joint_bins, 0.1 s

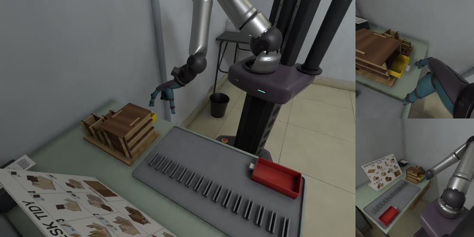R joints 70 50 55 131 48 -52 -18, 465 -175 97, 40 15 -91, 35 -94 -1, 96, tips 15 -11 123, 24 105 125, 6 105 126, -10 40 66, -22 39 60. Torso joints 682. Base. Camera 767 361 558, -44 -61 -66, -79 61 -5

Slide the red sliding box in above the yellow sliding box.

126 131 127 129 125 124 131 255 128 128 128 128 128 128 128 128 128 128 128 128 128 128 128 128 128 128 128
